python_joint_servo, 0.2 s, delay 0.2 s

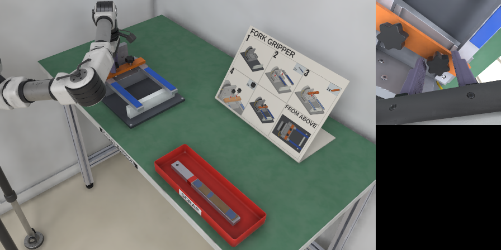R joints 43 103 -78 113 -73 96 96, 663 115 98, 0 0 -100, -42 -91 0, 43. Torso joints 594. Base. Camera 438 -1140 949, 28 68 -68, 92 -38 0
arm.servo_j([0.755, 1.806, -1.354, 1.964, -1.274, 1.673, 1.682])
arm.gripper.move(0.043)
torso.move(0.594)
base.move(0.000, 0.000, 0.000)

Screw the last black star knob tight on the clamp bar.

arm.servo_j([0.745, 1.765, -1.328, 1.959, -1.296, 1.714, 0.755])
torso.move(0.593)
